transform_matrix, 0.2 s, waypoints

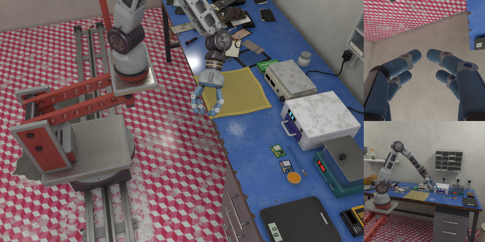R 530 -493 949, -37 -66 -66, 88 -46 -3, 7, tips 18 -12 147, 18 12 147, -18 26 147, -18 -29 147. Base. Camera 288 -1199 1784, 13 63 -77, 97 -24 -3
matrix: 0.286 0.885 -0.367 0.530 0.595 -0.465 -0.656 -0.493 -0.751 -0.031 -0.660 0.949; gripper: 0.007; thumb: 0.018 -0.012 0.147; index: 0.018 0.012 0.147; middle: -0.018 0.026 0.147; ring: -0.018 -0.029 0.147
base: 0.000 0.000 0.000

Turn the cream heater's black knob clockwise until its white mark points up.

matrix: -0.036 0.962 -0.272 0.586 0.670 -0.179 -0.720 -0.483 -0.742 -0.208 -0.638 0.936; index: 0.018 0.011 0.147; ring: -0.018 -0.030 0.147
